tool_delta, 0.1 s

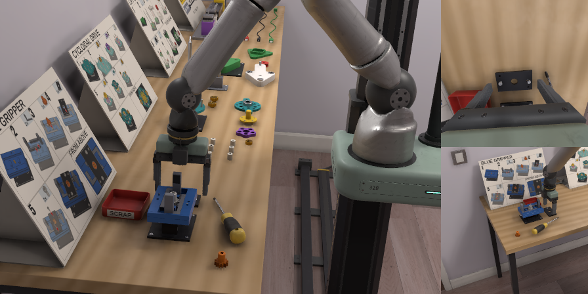R -58 729 1420, 0 100 0, 100 0 -9, 98. Camera 765, 2 40 92, 100 -4 0

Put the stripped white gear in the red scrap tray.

R491500453504500484500
